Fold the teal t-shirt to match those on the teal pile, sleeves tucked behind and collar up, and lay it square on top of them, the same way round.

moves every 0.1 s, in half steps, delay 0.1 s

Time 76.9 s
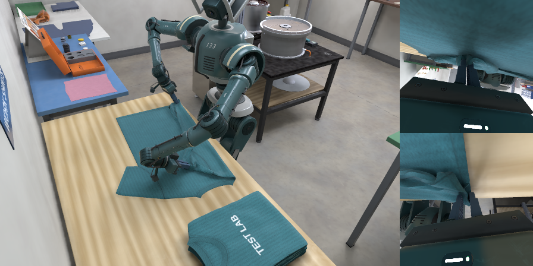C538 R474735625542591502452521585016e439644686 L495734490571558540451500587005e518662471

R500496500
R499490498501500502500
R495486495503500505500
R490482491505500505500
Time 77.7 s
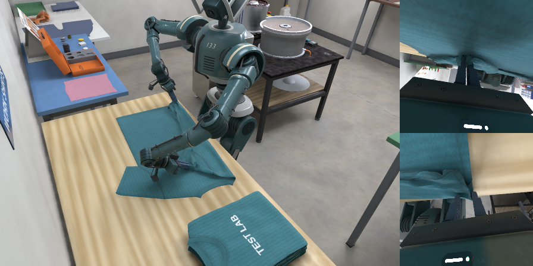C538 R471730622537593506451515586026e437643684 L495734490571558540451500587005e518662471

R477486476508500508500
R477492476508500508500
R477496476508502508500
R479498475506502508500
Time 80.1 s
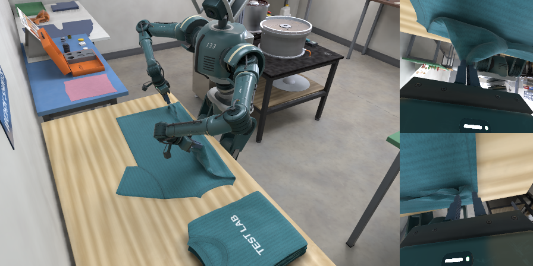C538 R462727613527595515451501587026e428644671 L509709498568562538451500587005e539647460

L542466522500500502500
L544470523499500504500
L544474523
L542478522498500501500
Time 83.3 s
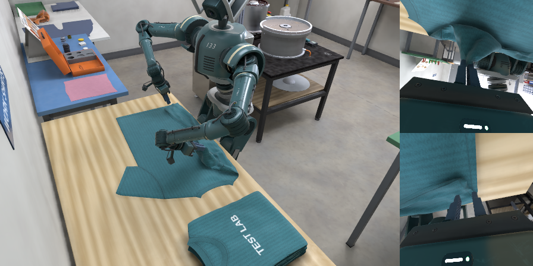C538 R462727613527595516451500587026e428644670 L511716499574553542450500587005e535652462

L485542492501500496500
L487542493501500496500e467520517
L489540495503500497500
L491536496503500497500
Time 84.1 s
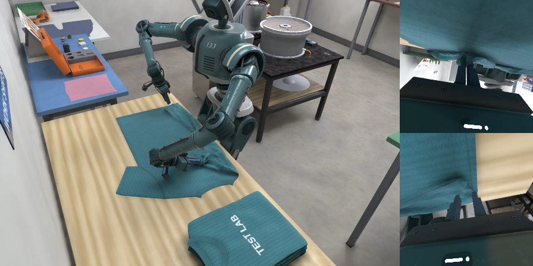C538 R462727613527595516451500587026e428644670 L506733497577547544451500587005e523662469

hold
hold
L500498498
L499496494
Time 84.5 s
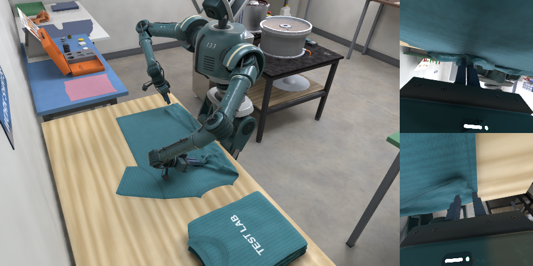C538 R462727613527595516451500587026e428644670 L506734496577547544451500587005e523663470

L498494489
L497496487
L495498486
L495500486
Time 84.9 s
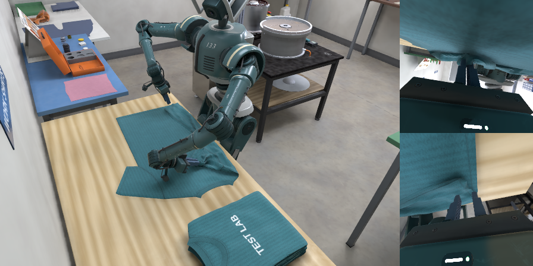C538 R462727613527595516451500587026e428644670 L505733494577547544451500587005e523662469

L497504487
L496506489
L496506491
L498506491
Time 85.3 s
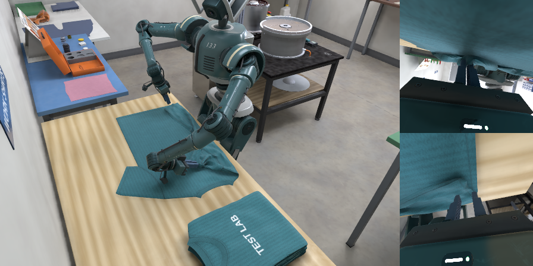C538 R462727613527595516451500587026e428644670 L504733492577547544451500587005e522663470

hold
hold
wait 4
R498506500498500501500
R497514497497500503500
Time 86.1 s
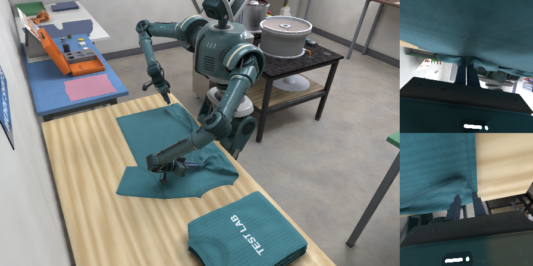C538 R462727613527595516451500587026e428644670 L504734491577547544451500587005e522663470

R497520497499500504500
R495522497497500505500
R495524497497500505500
R495526497497500505500
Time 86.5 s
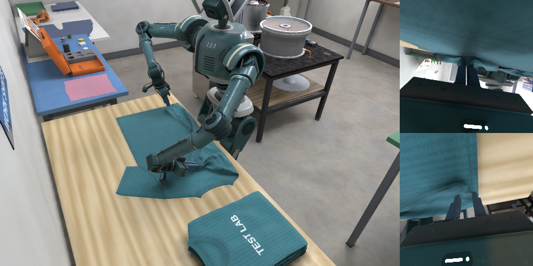C538 R461730612524596514451500587026e428645670 L504734491577547544451500587005e522663470

R495524495496500507500
R495522497496500507500
R495520497
R495516497497500503500
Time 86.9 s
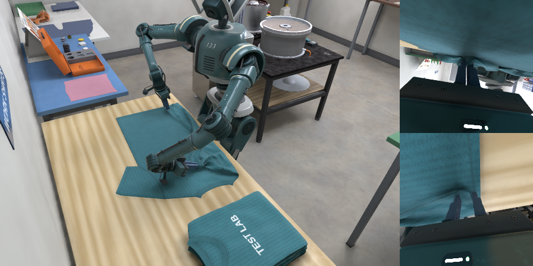C538 R460736612520597511451500587026e428648669 L504734491577547544451500587005e522663470

hold
hold
hold
R500502500500500500495
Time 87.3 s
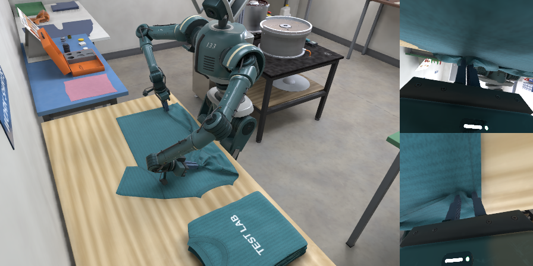C538 R459738611518598510451500587026e428649669 L504734491577547544451500587005e522663470

hold
hold
hold
R500500500500500500493
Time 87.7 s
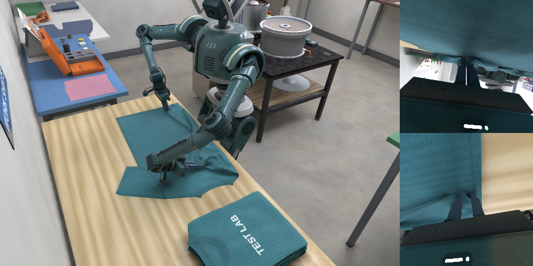C538 R459738611518598510451500587021e428649668 L504734491577547544451500587005e522663470

hold
hold
hold
R500500500500500500493
R500500500500500500493
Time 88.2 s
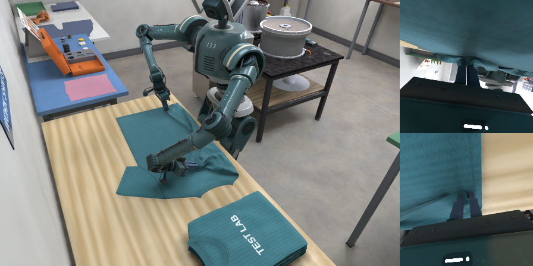C538 R459738611518598510451500587015e428649669 L504734491577547544451500587005e522663470

R500500500500500500495
hold
hold
hold
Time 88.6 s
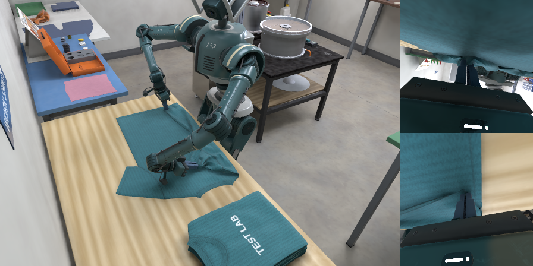C538 R459738611518598510451500587002e428649669 L504734491577547544451500587005e522663470

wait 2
R500500502
R499496504497500497500
R497494503493500496500
R495494505491500496500
R496496507489500493500
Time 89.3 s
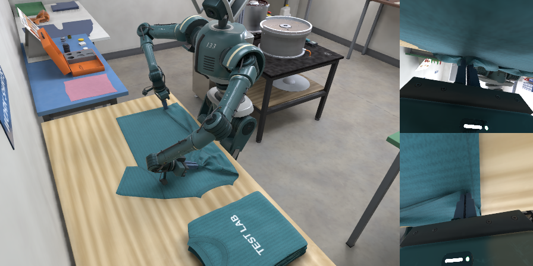C538 R459737612520598506451504587002e429648671 L504734491577547544451500587005e522663470

R495496511487500493500
R493496513487500493500
R495498513489500493500
R493500511491500496500
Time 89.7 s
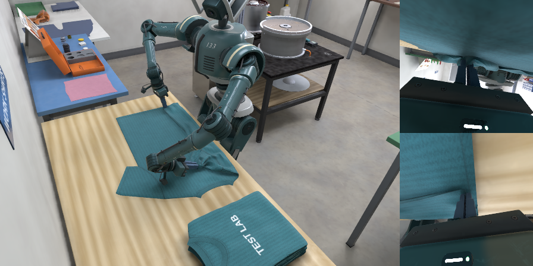C538 R458736614525597498451515586002e434646679 L504734491577547544451500587005e522663470

R495502511491500496500
R496500509
hold
hold
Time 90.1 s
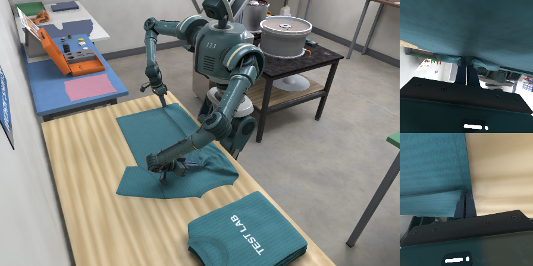C538 R457736616528596493452520585002e437644684 L504734491577547544451500587005e522663470

hold
R500500500498500500500
hold
R500502502500500500512 L500500500500500500511
R497502503
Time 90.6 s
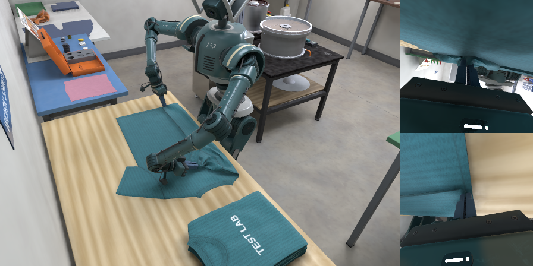C538 R457736616528596492452521585002e438644684 L504734491577547544451500587005e522663470

R497500505500500498520 L500500500500500500522
R496496507
R497492505500500500508 L496500499500500500515
R499486504 L491498496
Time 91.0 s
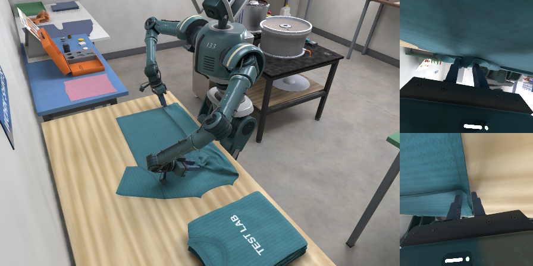C538 R456736617528596493452521585029e438644685 L504734491577547544451500587035e522663470

R496484501500504500500 L487496493498500501500
R490486498502508500500 L481492492496500507500
R487490495504514501500 L476490490493500511500
R487490493504518501500 L472488489493500513500
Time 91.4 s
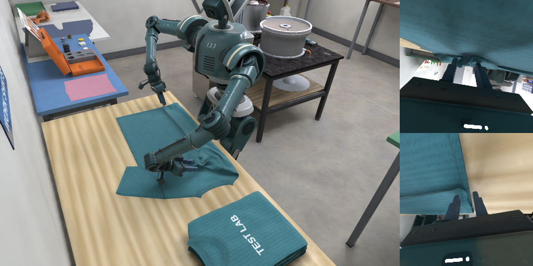C538 R455733617528596492455520587030e440643687 L501733489575550543451500587039e520663471

R485488492503518503500 L472488489493498513500
R481488492503520503500 L470488489491498514500
R480488489503522503500 L466488486490500516500
R478488489503524503500 L462486485490500516500e495472495
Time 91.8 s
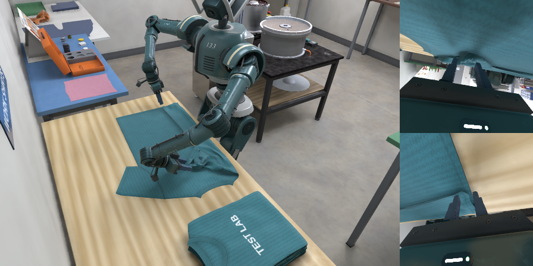C538 R451730616525596491469517593030e440642687 L494730487569560539450501587039e520659469

R476488488503524503500 L460486485490498518497
R474488488504526501500e494494492 L457488484489498520500
R473488485506528501500e488490489 L457488482487498520500
R471488483505530503500 L453488481487500520500
